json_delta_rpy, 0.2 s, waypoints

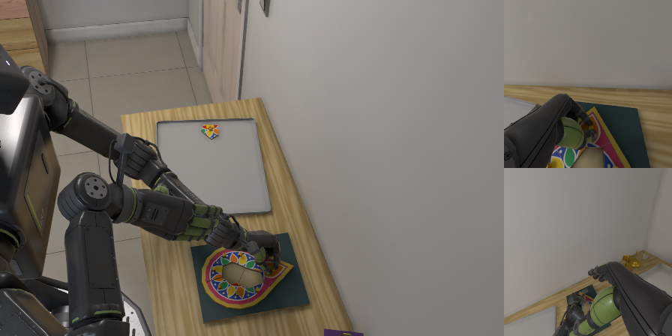R 387 -75 449, 33 66 -68, 87 -50 -6, 96, tips 15 -12 123, 21 106 124, 4 106 125, -13 107 122, -28 104 102. L 598 6 35, 30 -35 -89, -78 -63 -1, 0, tips 16 -37 125, 16 -59 126, 7 -44 64, -10 -42 58, -22 -42 52. Base. Camera 390 -673 1264, 12 63 -77, 99 -9 8

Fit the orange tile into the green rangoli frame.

{"right": {"rotation": {"roll": -0.1, "pitch": 0.0, "yaw": 0.0}}, "left": {"position": {"x": 0.0, "y": 0.1, "z": -0.4}, "grip": 0.05, "thumb": {"thumb_x": 0.0, "thumb_y": 3.8, "thumb_z": -0.1}, "index": {"index_x": -0.9, "index_y": -3.5, "index_z": -0.4}, "middle": {"middle_x": -0.1, "middle_y": 0.0, "middle_z": -0.1}, "ring": {"ring_x": -0.3, "ring_y": 0.6, "ring_z": -0.2}, "little": {"little_x": 0.6, "little_y": 0.8, "little_z": 0.7}}, "base": {"forward": 0.1, "left": 0.1, "turn_left": 0.0}}
